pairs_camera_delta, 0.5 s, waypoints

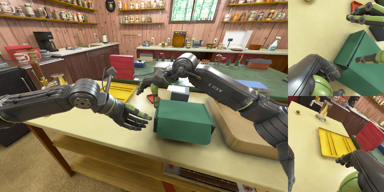R 12 12 490, -19 82 55, -68 -51 53, 96, tips 15 -12 123, 21 102 125, 4 106 125, -13 106 122, -28 105 102. L 10 85 398, 93 35 7, 19 -33 -92, 26, tips 15 -26 124, 21 -67 125, 4 -67 125, -12 -68 122, -28 -70 109. Base. Head 10 32. Camera 414, 0 -85 -52

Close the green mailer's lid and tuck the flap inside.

R: position x=+0 y=+0 z=+0 rotation rx=+0.1 ry=+0.0 rz=+0.1 thumb thumb_x=+0 thumb_y=+0 thumb_z=+0 index index_x=+0 index_y=+4 index_z=-1 middle middle_x=+0 middle_y=+0 middle_z=+0 ring ring_x=+0 ring_y=+0 ring_z=+0 little little_x=+0 little_y=+0 little_z=+0 | L: position x=+0 y=+0 z=+0 rotation rx=+0.1 ry=+0.0 rz=+0.0 grip=-1 thumb thumb_x=+0 thumb_y=+0 thumb_z=+0 index index_x=+0 index_y=+0 index_z=+0 middle middle_x=+0 middle_y=+1 middle_z=+0 ring ring_x=+0 ring_y=+0 ring_z=+0 little little_x=+0 little_y=+0 little_z=+0 | base forward=+17 left=-43 turn_left=+5.7
